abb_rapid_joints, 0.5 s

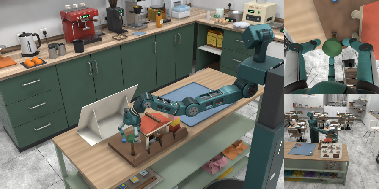R joints -66 73 45 -12 -75 -159, 372 607 155, 0 11 -99, -71 -70 -8, 68, tips 0 -42 152, 37 21 152, -37 21 152. Torso joints 540. Base. Camera -636 1324 1111, 68 -54 -49, -64 -77 -4
MoveAbsJ [-65.5,73.1,44.8,-11.6,-74.7,-158.7], vmax, fine, tool0;
g_MoveTo 68.1;
Set_thumb [0.0,-42.2,152.0];
Set_index [36.8,21.2,152.0];
Set_middle [-36.7,21.2,152.4];
Set_torso [539.8];
Set_base [0.0,0.0,0.0];

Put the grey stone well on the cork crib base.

MoveAbsJ [-61.7,83.0,41.2,-11.6,-81.3,-159.7], vmax, fine, tool0;
g_MoveTo 68.5;
Set_thumb [0.0,-42.4,152.0];
Set_index [37.0,21.5,152.0];
Set_middle [-36.7,21.3,152.4];
